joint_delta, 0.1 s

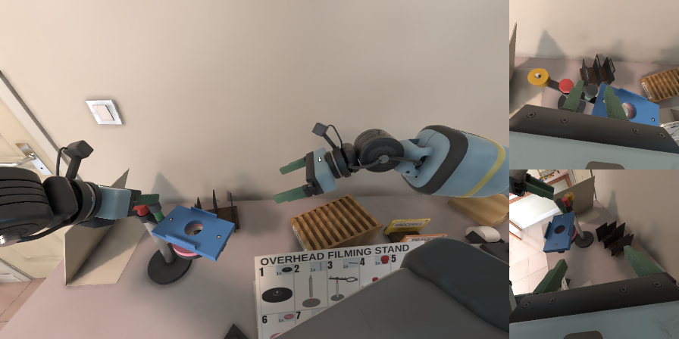R joints 124 82 -105 133 -77 38 -7, 406 -219 376, 47 68 -56, 82 -58 -1, 105. L joints 97 48 -74 127 -121 68 51, 481 105 371, 64 -41 -65, -53 -85 2, 39. Torso joints 499. Base. Head -21 35. Camera 120 -32 653, 76 -30 -58, -36 -93 0

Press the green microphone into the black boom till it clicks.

R497499497498499498499500 L552496520486568526487500 T501
